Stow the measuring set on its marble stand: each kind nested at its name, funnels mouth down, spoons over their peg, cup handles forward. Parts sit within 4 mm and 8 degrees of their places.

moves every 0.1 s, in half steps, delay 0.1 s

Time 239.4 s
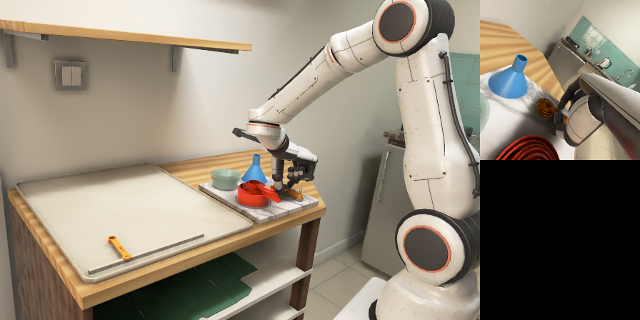C517 R548606514513598513568482571001t525550654i527581657m509563594r485560584l469558576e572489412

Rt500498500m500499508r501497505l501498504
Rt500501500m499500507r500498505l501498504
Rm499500505r500500503l501500502
Rr500500503l501500503
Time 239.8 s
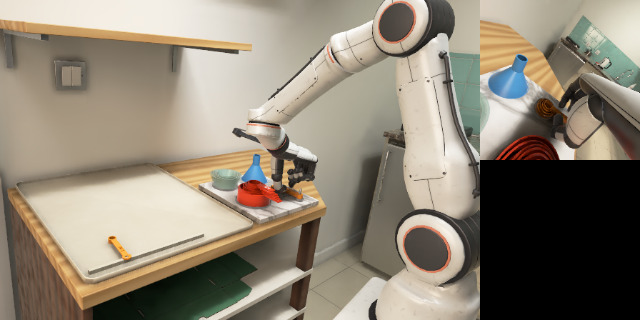C517 R548606514513598513568482571007t525546654i526587657m509562603r486556590l470555581e572489412

Rr500500503
Rl500500502
R500496500
R500490500r500501501
R500480496
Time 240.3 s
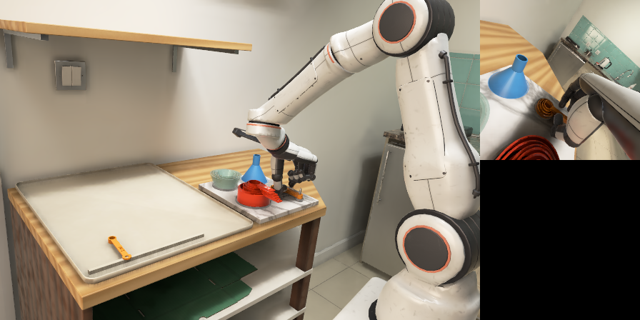C517 R548606515513598513568482571006t525547654i526587657m509561605r486557593l470555584e572489412

R501464487
R501454475
R498462460
R499478451
